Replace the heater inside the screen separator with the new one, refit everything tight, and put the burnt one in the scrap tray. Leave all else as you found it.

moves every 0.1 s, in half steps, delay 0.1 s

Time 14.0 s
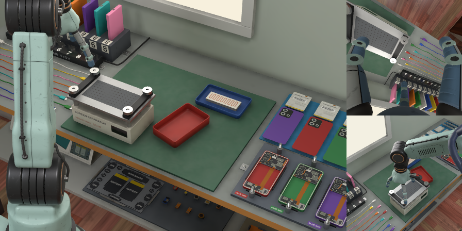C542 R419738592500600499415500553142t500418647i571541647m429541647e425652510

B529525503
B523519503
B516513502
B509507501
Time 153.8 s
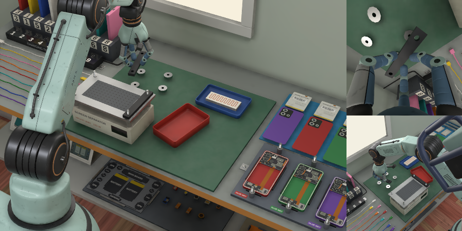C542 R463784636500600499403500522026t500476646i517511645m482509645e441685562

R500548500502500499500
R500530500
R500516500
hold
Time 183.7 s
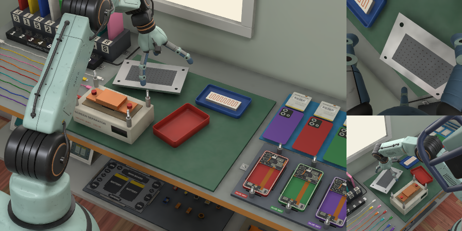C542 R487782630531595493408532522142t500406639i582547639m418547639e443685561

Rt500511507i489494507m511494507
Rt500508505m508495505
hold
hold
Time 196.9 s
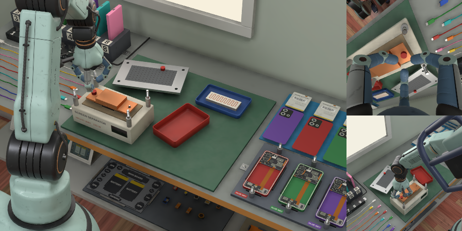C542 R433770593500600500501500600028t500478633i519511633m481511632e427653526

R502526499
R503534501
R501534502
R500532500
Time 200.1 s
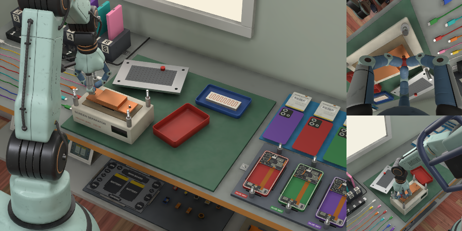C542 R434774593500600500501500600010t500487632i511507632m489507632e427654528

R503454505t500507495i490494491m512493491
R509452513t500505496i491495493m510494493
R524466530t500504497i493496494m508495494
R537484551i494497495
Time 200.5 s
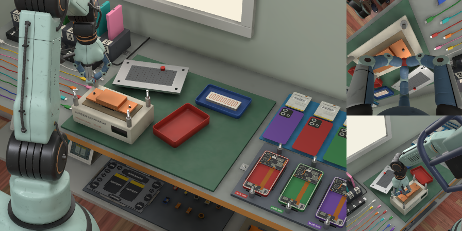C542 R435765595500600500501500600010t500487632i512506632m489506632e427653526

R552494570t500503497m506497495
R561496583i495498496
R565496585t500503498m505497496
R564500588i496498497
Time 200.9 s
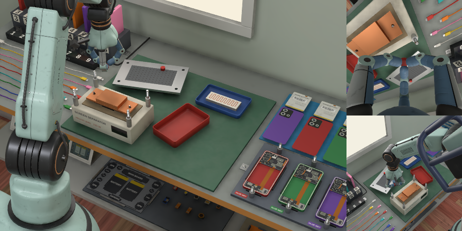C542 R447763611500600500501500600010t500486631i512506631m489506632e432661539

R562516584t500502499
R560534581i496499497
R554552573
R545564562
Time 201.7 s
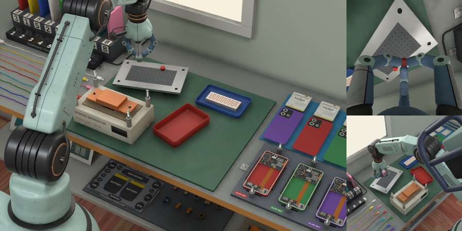C542 R469782641499600499501501600010t500486631i512506631m489506631e444692565

R509546513
R502536504
R500520500
hold
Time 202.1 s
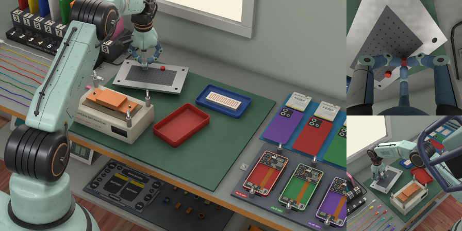C542 R471791644500600500501500600010t500486631i512506631m489506631e445697568

hold
hold
Rt500501499i498499499m502499499
Rt500501500i499500500m501500500
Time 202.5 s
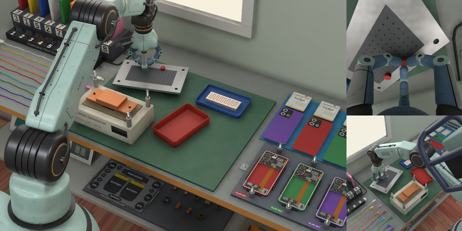C542 R471791644500600500501500600011t500486631i512506631m489506631e445697568

Rt500498500i502501500m498501500
Rt500496500i504502500m496502500
Rt500490500i509505500m491505500
Rt500492501i508504501
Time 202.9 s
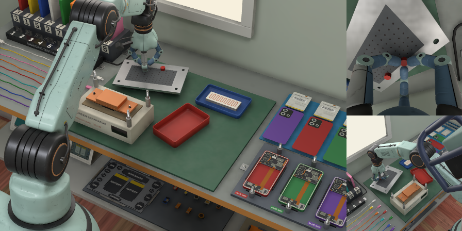C542 R471791644500600500501500600019t500482631i515508631m485508632e445697568

Ri506503501m494504501
Rt500498501i503502501m497502501
hold
hold
R500490500
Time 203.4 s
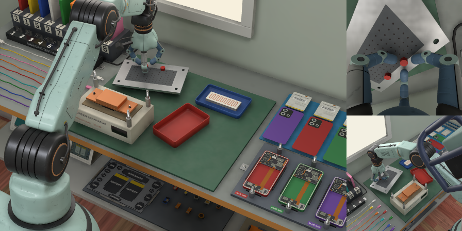C542 R471791644500600500501500600031t500476633i521512632m480512632e445697568

R500472500
R500458500
R499456498
R498464501
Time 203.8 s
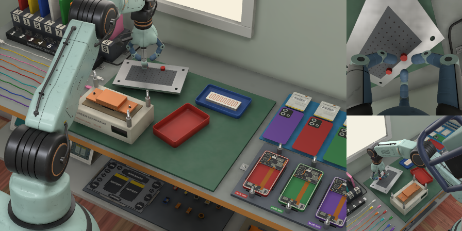C542 R471785644500600500501500600032t500476633i521512632m480512632e445693566

hold
R500498500
hold
hold
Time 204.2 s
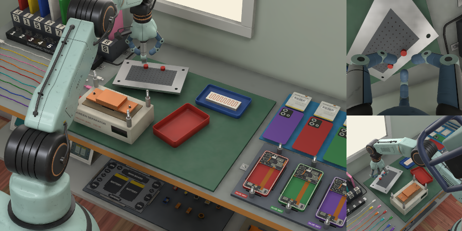C542 R471781644500600500501500600032t500476633i521512632m480512632e445693566

Rt500498502i502501502m498501502
Rt500486511i512507511m487507511
Rt500466516i531518516m469518516
Rt500452512i541524513m458524513
Rt500456503i538522504m462522504
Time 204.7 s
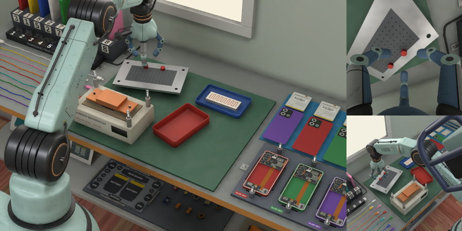C542 R471781644500600500501500600092t500445649i547527648m453527649e445693566

Ri524514498m476514498
Rt500488498
hold
hold
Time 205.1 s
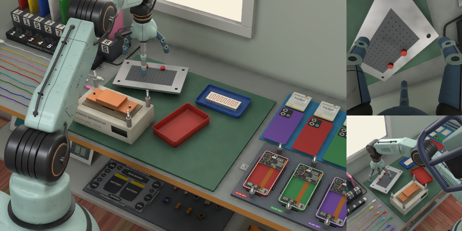C542 R471781644500600500501500600142t500418647i570540647m430540647e445693566

R500484500t500513500i490494500m510495500
R498468496
R492456481500504500500i490494500m509495500
R486448462500508500500t500507499i491495499m508495499
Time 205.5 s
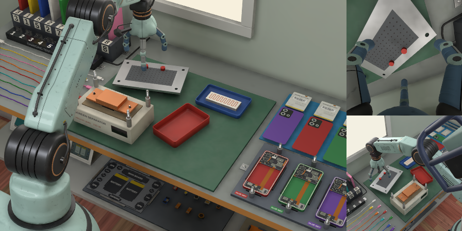C542 R470775642500600500502500600123t500430647i560535647m439535647e444689564

R478446444498512501500t500506500i490495500m509495500
R473448430498518501500t500505500i490494500m509495500
R471452422500524500500t500506500i489494500m509494500
R467460415500528500500t500507500i496498500m509494500
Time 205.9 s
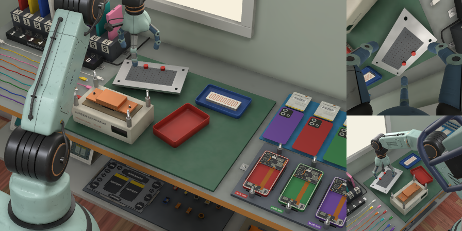C542 R465764628500600501516499599103t500437647i549528647m449530647e440672550

R464474410498532501500t500508500i496498500m503498500
R465488407498534501500t500508500i498498500m504498500
R465498407498532501500t500499500i496497500m504498500
R465504407498526501500t500510500i480489497m520489497
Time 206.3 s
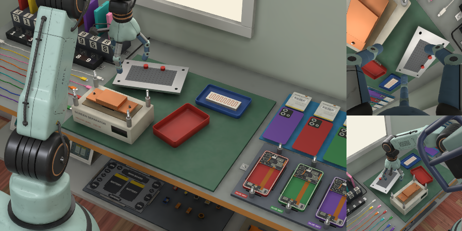C542 R457761607500600501539499592090t500445647i545526647m455526647e434658534

R468506413498520501500t500502500i499500500m501499500
R470506421498516501500t500504500m497502500
R474514437498510501500
R482522455498504501500
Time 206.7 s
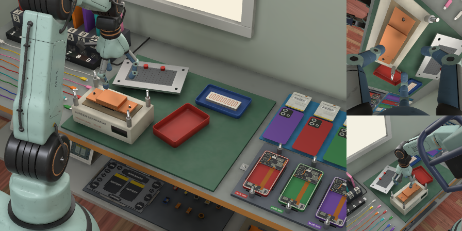C542 R450763590500600501550499586083t500449647i542525647m458525647e430652522

R491530475498502501500
R498532492
R500520500
hold
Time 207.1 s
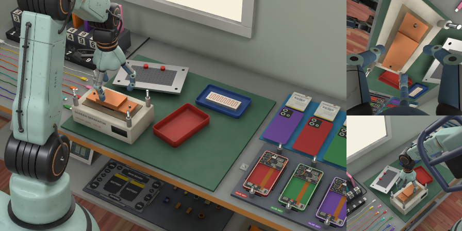C542 R449769587500600500551500586086t500449647i544525647m456525647e430652522

R500500500
hold
R500502500
R500516500
R500530500
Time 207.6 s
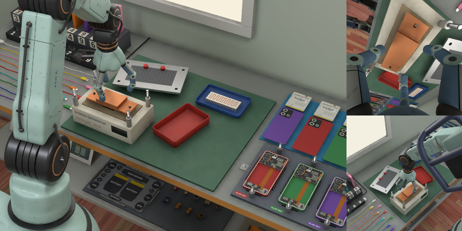C542 R449769587500600500551500586086t500449647i544525647m456526647e431652523

R501534502
R500530500
R500520500
R500506500
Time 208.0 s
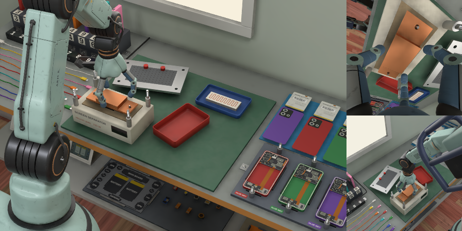C542 R449776587500600500551500586086t500449647i544525647m456526647e432654527

hold
hold
Rt500512500i492495500m508495500
Rt500520502i488493502m513492502
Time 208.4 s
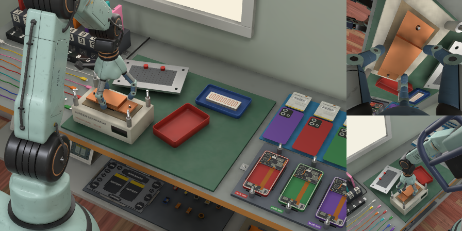C542 R449776587500600500551500586083t500451647i543525647m457525647e432654527

Rt500514504i492495504m508495504
Rt500511505i492495504m508495504
Rt500511504i493493503m507492503
Rt500514503i494491503m506491503
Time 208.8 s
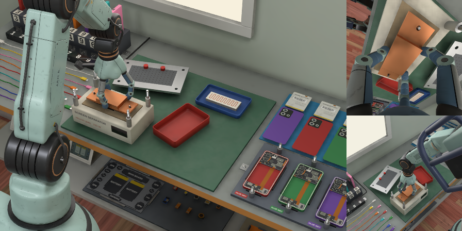C542 R449776587500600500551500586068t500457653i535523651m465523651e432654527

Rt500519500i494488502m506488502
Ri493486501m507487501
Ri494486500
hold
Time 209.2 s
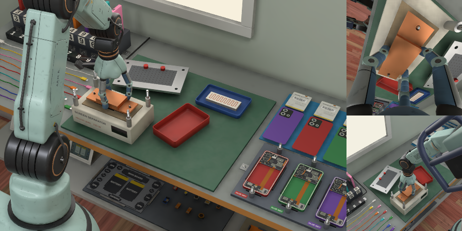C542 R449776587500600500551500586065t500457655i533522655m467522655e432654527

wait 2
R500496500
R500484500
R500474500
R500466500
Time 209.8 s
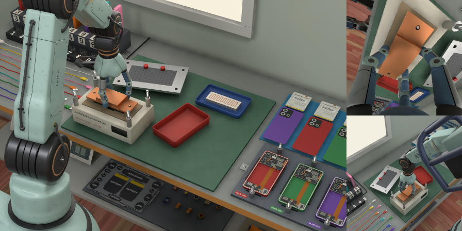C542 R449773587500600500551500586065t500457655i533522655m467522655e431653525

R500454500500498500500
R501444502
R509448516500496500500
R519462531500494500500
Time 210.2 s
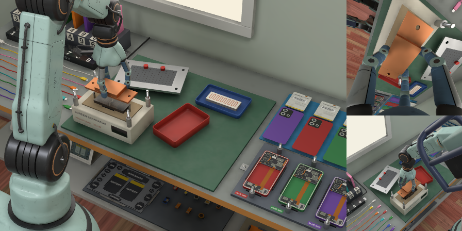C542 R450762588500600500549500587065t500457655i533521655m467522655e430651520

R532478551498492501500
R542488568498488501500
R547494577500484500500
R548496579502482499500
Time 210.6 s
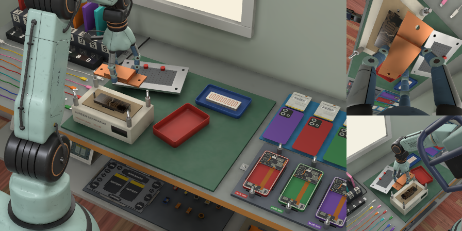C542 R458759602499600499541501591065t500457655i533521655m467522655e434656530

R549502578502482499500
R549514576500482500500
R543536570500484500500
R535554560502488499500
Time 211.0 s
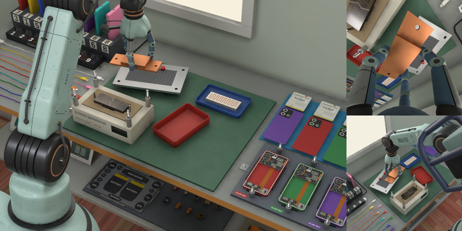C542 R469763619499600499529501596065t500457655i533521655m467522655e440667545

R529568548502492499500
R522572536502494499500
R518574529
R514566522502498499500
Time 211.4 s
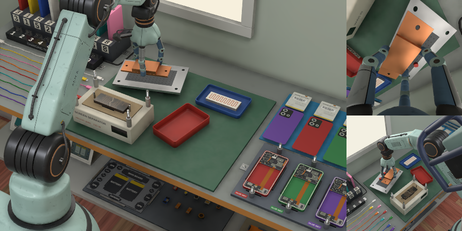C542 R474778628499600500524501597065t500457655i533521655m467522655e445679556

R507552512
R501538502
R499518498
R499504498
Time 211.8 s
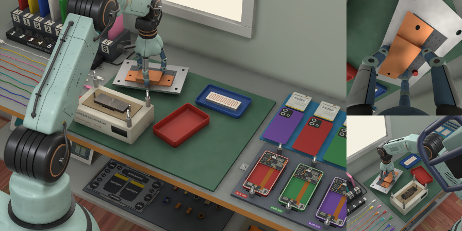C542 R475787630500600500524500597065t500457655i533521655m467522655e447684559

hold
hold
Rt500482496i516509499m484509499
Rt500486496i517509498m483509498
Rt500490495i511505497m489504497
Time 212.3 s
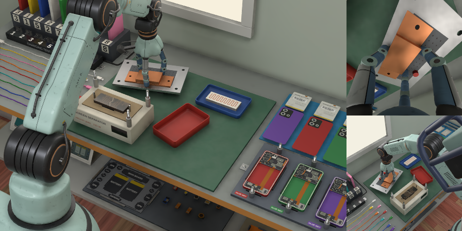C542 R475787629500600500524500597085t500447653i542526655m458526655e447684559

R500502500t500491494i509504496m491504496
Rt500495495i509504496m491504496
Rt500498497i507504496m492504496
Rt500503498i503502496m496501496
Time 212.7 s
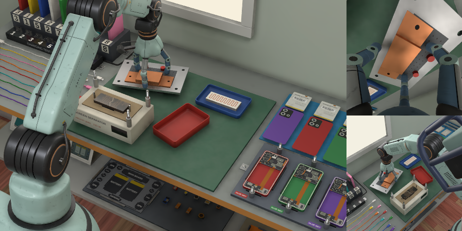C542 R475787629500600500524500597104t500440647i552530650m448531650e447684559

Rt500505499i500500497m500499497
Ri498498498m502498498
Rt500502500m502499499
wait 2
R500484500t500501500i496498499m504498499
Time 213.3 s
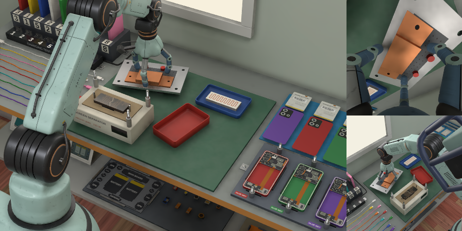C542 R475787629499600500524500597098t500445646i550529647m450529647e447684559

R498464496
R490442485t500501500i496498500m504498500
R483424473500502500500t500502500i496498500m503498500
R474416457500508500500t500502500
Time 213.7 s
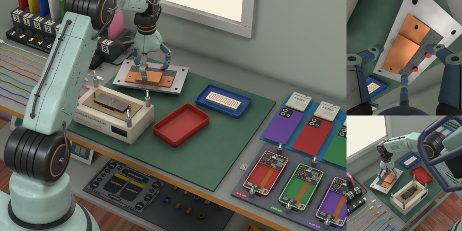C542 R473778627500600500524500597091t500446646i547527646m454527646e444676553

R467420443500512500500t500503500i498499500m502499500
R456438428498516501500t500503500i495497500m506497500
R448462417498520501500t500501500i499500500m501500500
R444484410498524501500
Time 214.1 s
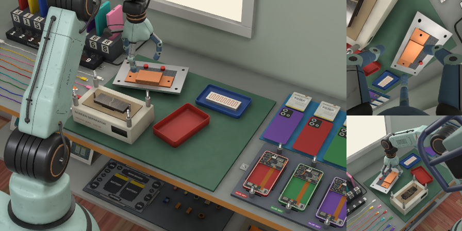C542 R465763613500600501534499594084t500449646i543525646m457525646e437661538

R445500407498522501500i502501500m498501500
R447506412498518501500
R452508421498516501500
R463520441498510501500
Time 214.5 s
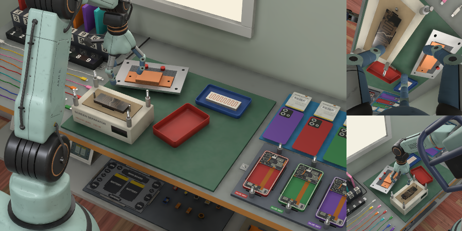C542 R453762594500600501548499588085t500449646i544525646m456525646e431652523

R476532461
R488536482498502501500
R497534495
R500522500
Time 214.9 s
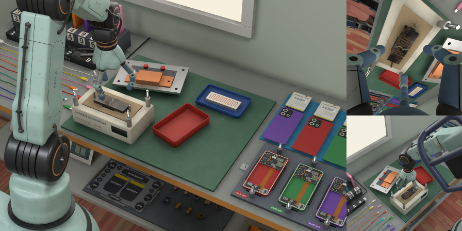C542 R449769586500600500551500586085t500449646i544525646m456525646e430652523

hold
hold
hold
R500508500t500505500i495497500m504497500
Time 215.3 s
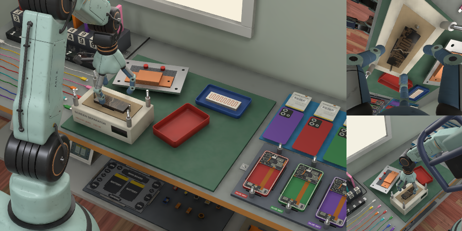C542 R449771586500600500551500586085t500449646i544525646m456525646e431652523

R500518500
R500528500t500505500m504497500
R501534502t500505500i496498500m504498500
R501532502t500502500i497498500
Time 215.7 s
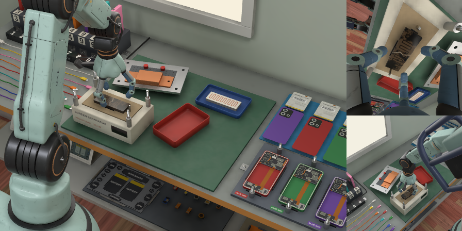C542 R449777586500600500551501586075t500455646i539523646m460523646e432654527

R498528501t500507499i491495499m509495499
R500516500t500503500i497498500m503498500
R500504500t500508499i491495499m509495499
Rt500498501i503502501m498502501
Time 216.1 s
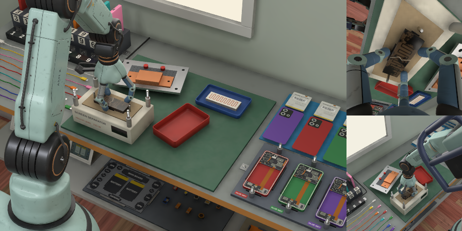C542 R449780587500600500551500586063t500460646i534519646m465520646e432655529

hold
Rt500495501i506504501m495504501
Rt500505501i497499501m503499501
Rt500508500i494497500m506497500
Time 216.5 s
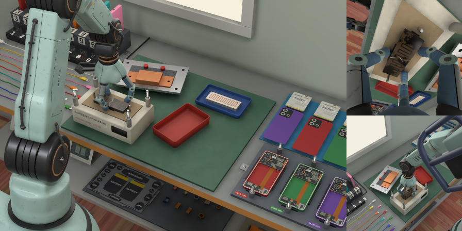C542 R449780587500600500551500586065t500459647i535520646m465520646e432655529

Rt500504499i495497499m505497499
Rt500506498i491495498m509495498
hold
Rt500506499i494496499m506496499
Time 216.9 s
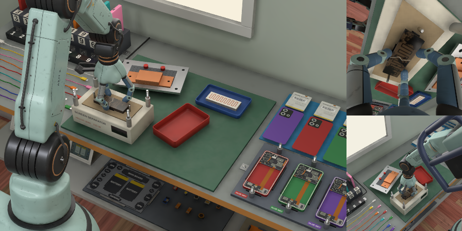C542 R449780587500600500551500586052t500464646i528517646m472517645e433655529

Ri497496499m503496499
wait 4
Rt500506499i498495499m501495499
hold
R500494500
R500484500
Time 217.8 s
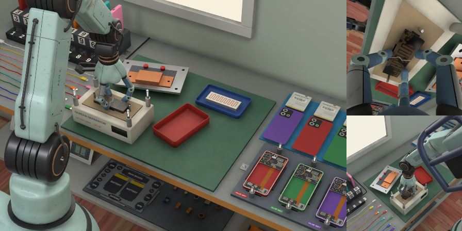C542 R449780587500600499551501586050t500464646i527517645m473517645e432655529

R500468500
R500454500i499495500m501496500
R500444500
R504444498500498500500
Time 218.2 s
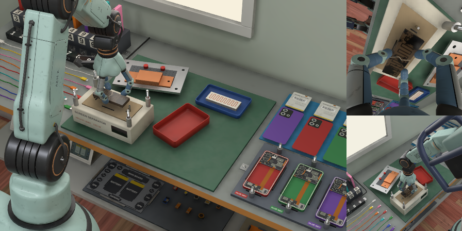C542 R449771587500600500551500586050t500464646i527516646m473516646e431652523

R518452495500494500500
R537464493500488500500
R560480490500472500500
R581490485499456498500
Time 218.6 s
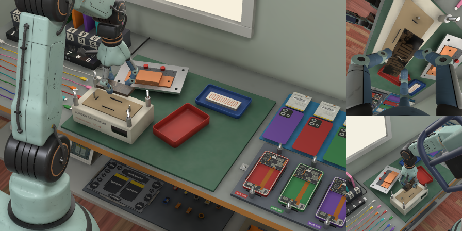C542 R456763585500600501541500591050t500464646i527516646m473516646e431651519

R593496483499440498500
R597496481499428498500
R600496479499422498500
R601496481499422498500
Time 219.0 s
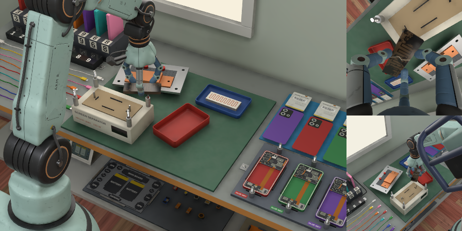C542 R477761581499600500490500600050t500464646i527516646m473516646e437653521

R597508481499424498500
R591524482499426498500
R566552487499436498500
R539580492498448496500
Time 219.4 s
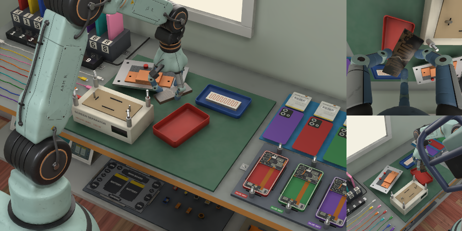C542 R496767578499600500441499580050t500464646i527516646m473516646e446658526

R515590499501464497500
R503582501501480497500
R499564498499492498500
R497542499
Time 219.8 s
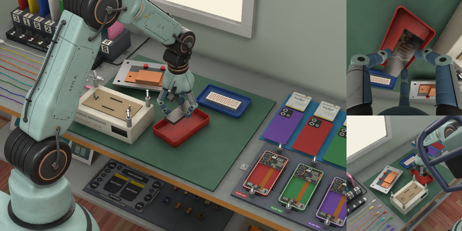C542 R498785577500600500427500568050t500464646i527516646m473516646e453664532

R500520500
R500506500
hold
hold
R498516501500506500500
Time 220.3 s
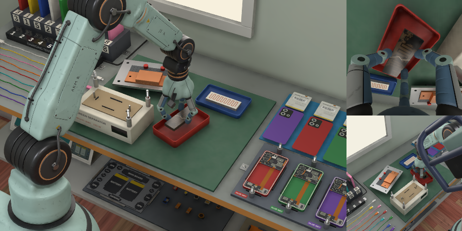C542 R498787577500600500427500568050t500464646i527516646m473516646e454665533

R498534501500510500500
R498542501500508500500
R500538500
R499522498
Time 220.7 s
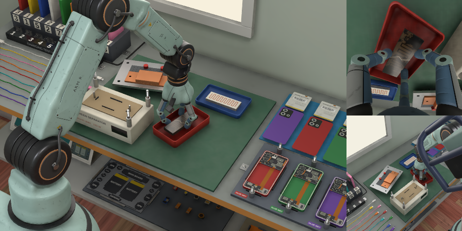C542 R498795578500600499431500572050t500464646i527516646m473516646e457669537

hold
R500502500
hold
Rt500505499i500497499m500496499
Rt500502500i500499500m500499500
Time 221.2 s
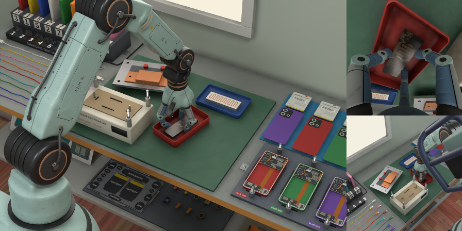C542 R498796577500600499431500572052t500463647i527516646m473517646e457669537

Rt500499500i501501500m499501500
Rt500498500i502501500m498501500
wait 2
R500498500
R500484500
R500466500
R503452501t500501500i502501500m498501500
